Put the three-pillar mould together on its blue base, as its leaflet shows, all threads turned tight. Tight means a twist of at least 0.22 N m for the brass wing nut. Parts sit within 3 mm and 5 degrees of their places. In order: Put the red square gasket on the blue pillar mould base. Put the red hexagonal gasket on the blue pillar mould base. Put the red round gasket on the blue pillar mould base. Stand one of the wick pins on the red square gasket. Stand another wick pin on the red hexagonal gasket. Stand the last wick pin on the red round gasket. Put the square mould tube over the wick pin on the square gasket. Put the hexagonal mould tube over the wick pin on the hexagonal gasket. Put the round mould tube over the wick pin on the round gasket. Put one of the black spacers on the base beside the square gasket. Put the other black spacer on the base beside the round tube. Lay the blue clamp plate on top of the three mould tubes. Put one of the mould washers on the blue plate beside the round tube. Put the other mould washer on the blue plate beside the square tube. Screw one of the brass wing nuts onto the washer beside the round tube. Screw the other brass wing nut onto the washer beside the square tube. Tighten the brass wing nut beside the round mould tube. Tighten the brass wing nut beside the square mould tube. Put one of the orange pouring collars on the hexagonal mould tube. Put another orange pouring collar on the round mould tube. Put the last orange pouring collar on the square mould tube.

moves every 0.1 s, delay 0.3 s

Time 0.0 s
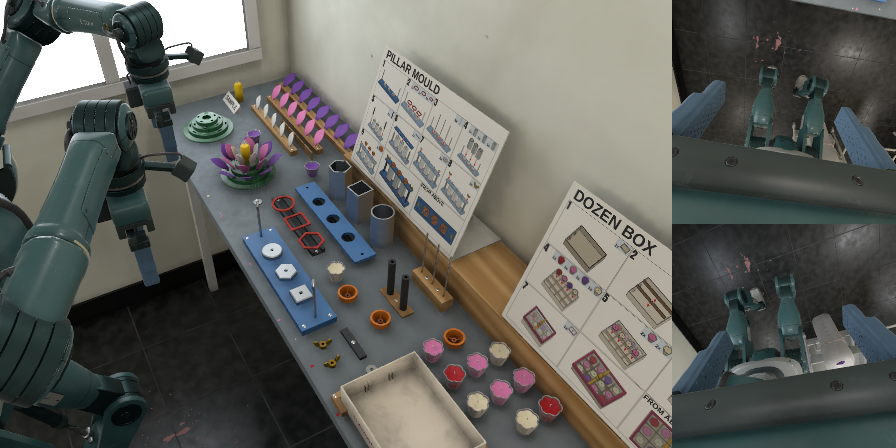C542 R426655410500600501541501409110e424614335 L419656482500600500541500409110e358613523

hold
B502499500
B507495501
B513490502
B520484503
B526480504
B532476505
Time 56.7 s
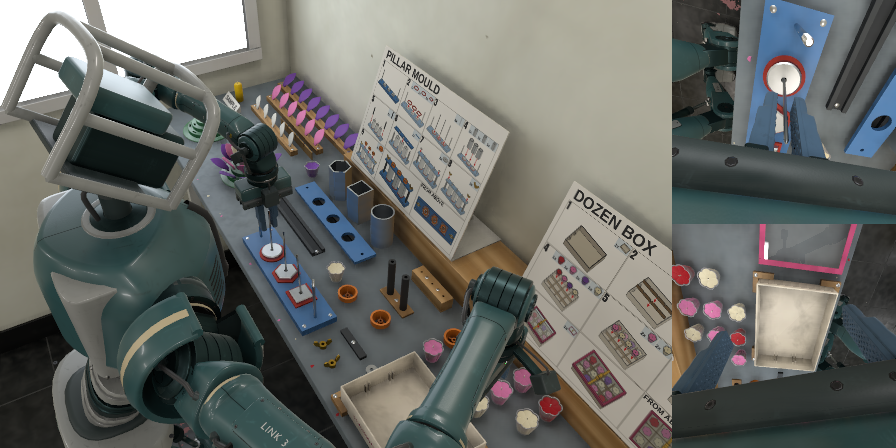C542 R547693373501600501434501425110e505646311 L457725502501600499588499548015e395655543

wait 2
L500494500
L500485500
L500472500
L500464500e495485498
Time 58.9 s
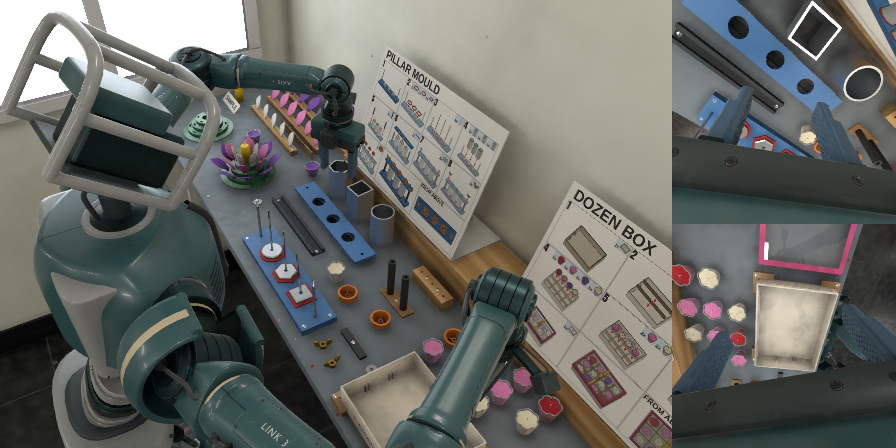C542 R547693373501600501434501425110e505646311 L498709530499600500580501440064e424650537

L506508504501505499500
L502502502
hold
hold
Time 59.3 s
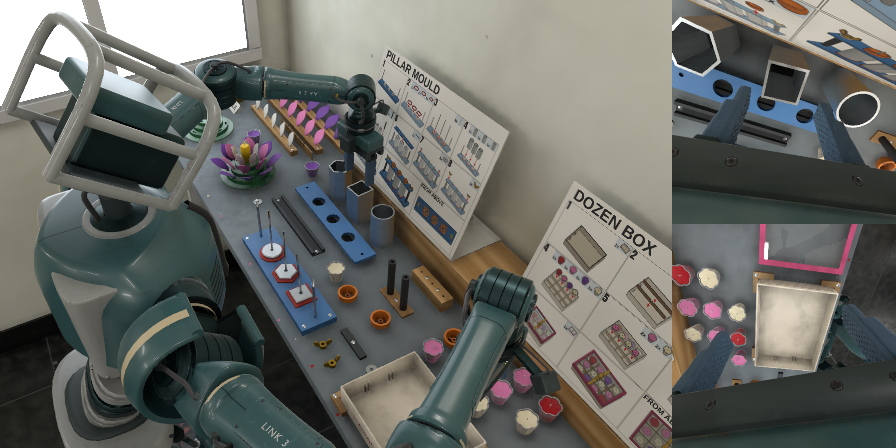C542 R548693373501600501434501425110e505646311 L508719537499600500559501419064e434655533

L500505500
L500511501
L500517501
L500520501
L500520500
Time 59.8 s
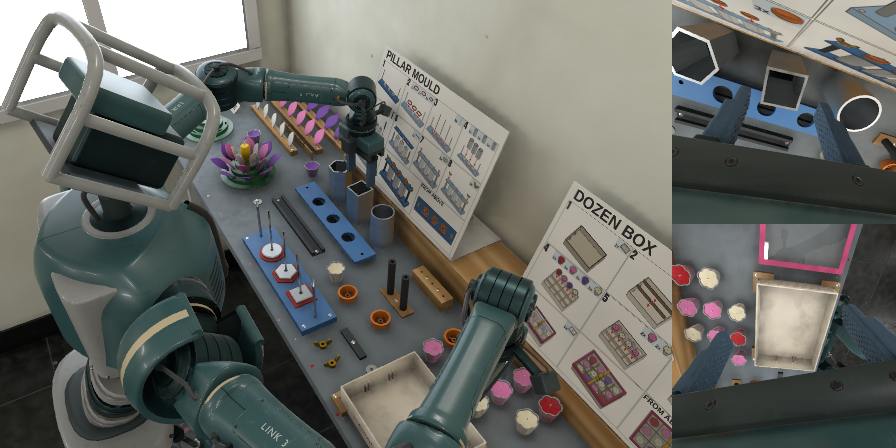C542 R547693373501600501434501425110e505646311 L508720538500600501558501419064e434656533

L500519500
L500513500
L500509500
hold
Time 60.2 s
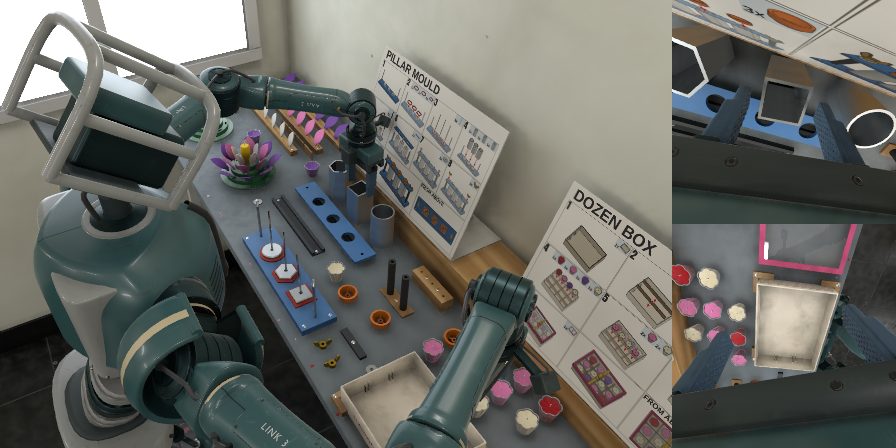C542 R547693373501600501434501425110e505646311 L508728538499600501558501419064e435659533

hold
L500500500500501500460
L500500500500501500460
L500500500500500500460
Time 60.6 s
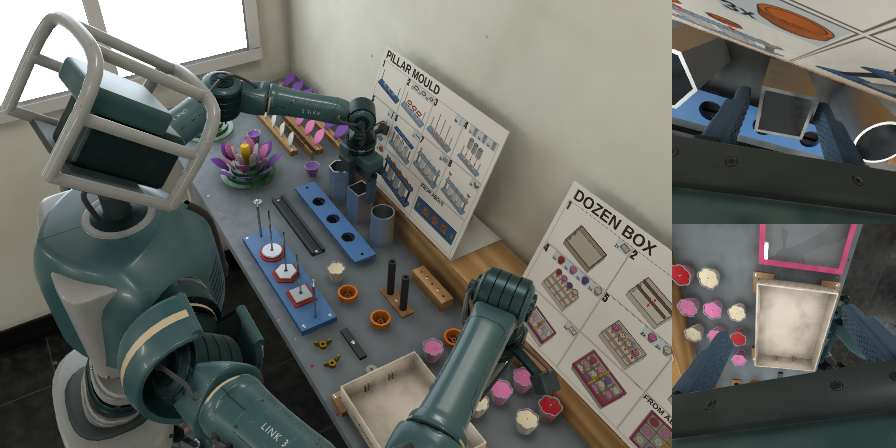C542 R547693373501600501434501425110e505646311 L508732538499600501558501419064e435661533

L500500500500500500460
L500500500500500500460
L500500500500500500490
L500500500500500500490
